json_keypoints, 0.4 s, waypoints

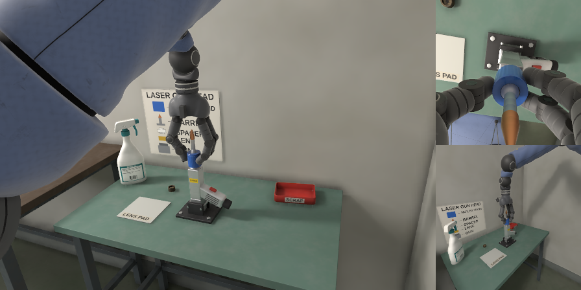R 646 -466 190, 0 0 -100, -38 -93 0, 27, tips 0 -26 177, 15 25 178, -15 23 177. Base. Camera -152 -473 525, 93 -7 -36, -10 -99 -6
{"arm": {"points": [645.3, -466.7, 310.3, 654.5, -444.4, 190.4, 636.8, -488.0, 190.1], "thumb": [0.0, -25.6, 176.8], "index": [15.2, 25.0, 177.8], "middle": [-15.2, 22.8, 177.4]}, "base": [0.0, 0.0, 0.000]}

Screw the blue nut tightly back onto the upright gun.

{"arm": {"points": [647.2, -468.9, 310.6, 662.8, -462.1, 190.7, 632.7, -474.6, 190.5], "thumb": [0.0, -9.5, 171.1], "index": [15.2, 14.2, 174.6], "middle": [-15.2, 14.3, 174.4]}, "base": [0.0, 0.0, -0.001]}
